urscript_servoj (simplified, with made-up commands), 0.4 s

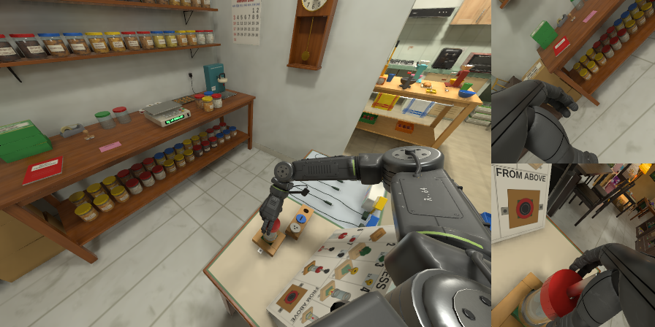R joints 86 59 -113 100 123 -64 -99, 395 -229 132, 0 -1 -100, -58 82 -1, 66, tips 13 0 105, 20 79 106, 5 79 105, -8 34 51, -18 33 47. L joints 105 111 -95 128 67 -73 43, 366 480 318, 0 0 -100, -91 -41 0, 56, tips 13 -5 105, 20 -73 105, 5 -74 105, -8 -34 55, -18 -33 50. Torso joints 805. Base. Camera 132 -29 685, 72 -27 -65, -35 -94 0
right: servoj([1.5018, 1.0258, -1.9797, 1.7527, 2.1456, -1.1256, -1.7352])
right: rq_move(45)
right: set_thumb([0.013, 0.000, 0.105])
right: set_index([0.020, 0.079, 0.106])
right: set_middle([0.005, 0.079, 0.105])
right: set_ring([-0.008, 0.034, 0.051])
right: set_little([-0.018, 0.033, 0.047])
left: servoj([1.8357, 1.9457, -1.6553, 2.2347, 1.1632, -1.2722, 0.7449])
left: rq_move(77)
left: set_thumb([0.013, -0.005, 0.105])
left: set_index([0.020, -0.073, 0.105])
left: set_middle([0.005, -0.074, 0.105])
left: set_ring([-0.008, -0.034, 0.055])
left: set_little([-0.018, -0.033, 0.050])
set_torso([0.805])
set_base([0.000, 0.000, 0.0000])

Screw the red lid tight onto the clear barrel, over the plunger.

right: servoj([1.6840, 0.6878, -2.2393, 1.6823, 2.0676, -1.4376, -2.4519])
right: rq_move(44)
right: set_thumb([0.012, 0.000, 0.105])
right: set_ring([-0.008, 0.034, 0.055])
right: set_little([-0.017, 0.032, 0.050])
left: servoj([1.8944, 1.9502, -1.6970, 2.2362, 1.1570, -1.2930, 0.7346])
left: set_thumb([0.013, -0.004, 0.105])
left: set_index([0.020, -0.074, 0.105])
set_base([0.000, 0.000, 0.0003])
